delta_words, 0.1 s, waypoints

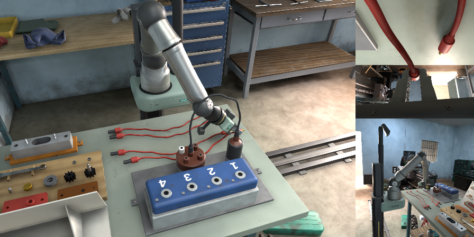R 241 769 912, 69 69 22, -36 6 93, 15. Base. Camera 819, 0 61 79, 100 1 0

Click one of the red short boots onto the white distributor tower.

R left 18 up 47 near 6 tipnear 7 ccw 5 tipleft 5 close 15 B500500500
